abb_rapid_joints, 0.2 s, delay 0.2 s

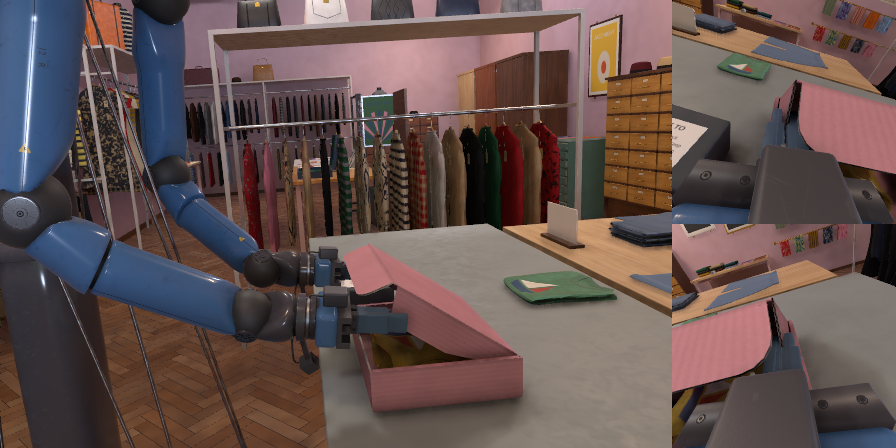R joints -18 -21 81 -135 -31 146, 455 -178 138, 99 -6 -11, -7 -100 -7, 2. L joints -40 -15 77 -110 -44 127, 460 88 137, 99 3 -13, 4 -100 7, 6. Torso joints 843. Base. Camera 325 -892 430, 6 98 -19, 99 -8 -7
T_ROB_R: MoveAbsJ [-18.3,-20.8,80.6,-134.9,-31.2,146.2], vmax, fine, tool0;
T_ROB_R: g_MoveTo 2.3;
T_ROB_L: MoveAbsJ [-40.1,-14.7,76.7,-109.6,-44.5,127.3], vmax, fine, tool0;
T_ROB_L: g_MoveTo 6.3;
Set_torso [843.5];
Set_base [0.0,0.0,0.0];

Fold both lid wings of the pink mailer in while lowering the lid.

T_ROB_R: MoveAbsJ [-19.2,-17.8,70.8,-144.2,-40.8,156.2], vmax, fine, tool0;
T_ROB_R: g_MoveTo 0.1;
T_ROB_L: MoveAbsJ [-41.6,-11.7,66.5,-119.8,-51.5,139.1], vmax, fine, tool0;
T_ROB_L: g_MoveTo 0.0;
